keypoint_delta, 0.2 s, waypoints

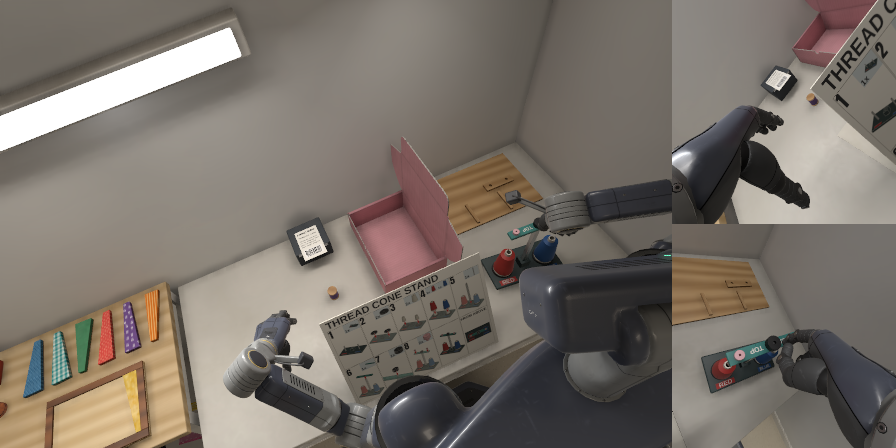R 352 888 503, -7 99 -12, 57 14 81, 0, tips 33 78 94, 28 109 122, 5 40 64, -10 37 59, -22 37 55. L -280 933 293, 0 100 0, -1 0 -100, 96, tips 15 12 123, 21 -106 124, 4 -106 125, -13 -107 122, -28 -104 102. Base. Camera 1151, -15 82 55, 98 18 0

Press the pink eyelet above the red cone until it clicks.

R455500487500499500500499500t500500500i500501500m500500500r500500500l500500500 L500500500 B500500500
